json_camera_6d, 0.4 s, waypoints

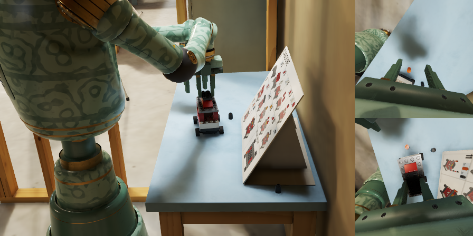R 96 -84 1501, 7 90 43, 100 -9 1, 31. L 70 -113 1660, 7 90 42, 92 -23 33, 60. Base. Camera 1440, -8 -90 -42
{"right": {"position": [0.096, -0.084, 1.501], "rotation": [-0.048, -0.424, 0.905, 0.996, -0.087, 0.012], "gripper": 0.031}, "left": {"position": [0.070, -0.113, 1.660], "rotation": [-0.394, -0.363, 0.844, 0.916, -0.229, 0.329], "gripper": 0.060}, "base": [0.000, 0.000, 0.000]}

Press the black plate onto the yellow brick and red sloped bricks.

{"right": {"position": [0.097, -0.081, 1.503], "rotation": [-0.059, -0.421, 0.905, 0.995, -0.099, 0.019], "gripper": 0.021}, "left": {"position": [0.070, -0.113, 1.660], "rotation": [-0.384, -0.368, 0.847, 0.920, -0.226, 0.319], "gripper": 0.060}, "base": [0.000, 0.000, 0.000]}
